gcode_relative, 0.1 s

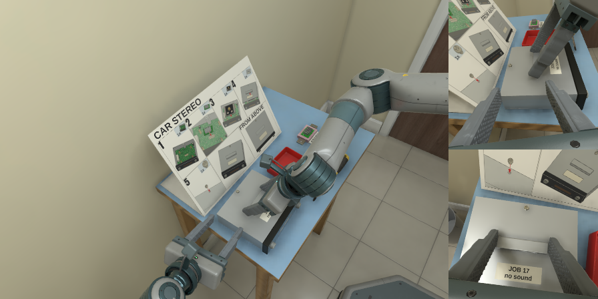R 619 41 71, 51 -2 -86, -3 -100 0, 79. L 639 169 102, 10 -88 -47, -99 -11 0, 70. Base. Camera 406 423 815, 40 -50 -77, -82 -56 -7

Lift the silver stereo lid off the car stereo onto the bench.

T1 G91 G1 X-0.1 Y0.3 Z4.9 A0.0 B0.0 C0.0 S69.2
